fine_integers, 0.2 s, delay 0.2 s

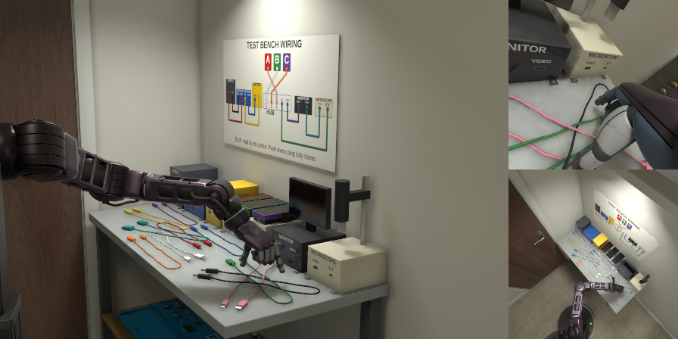R 199 -634 38, 11 -8 -99, -63 -77 0, 61, tips 12 -11 103, 14 88 104, 5 36 62, -8 34 55, -18 33 50. Base. Camera -1064 -280 523, 95 -25 -19, -25 -97 0
19938,-63373,3806,29122,-10386,2044,6102,1174,-1126,10276,1384,8827,10421,529,3644,6228,-810,3358,5548,-1814,3297,4995,0,0,0

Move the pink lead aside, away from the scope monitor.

20271,-63667,3741,29037,-10347,2147,3677,1229,704,9308,1263,7238,9469,529,3688,6208,-809,3358,5556,-1787,3273,4969,-3,-10,2
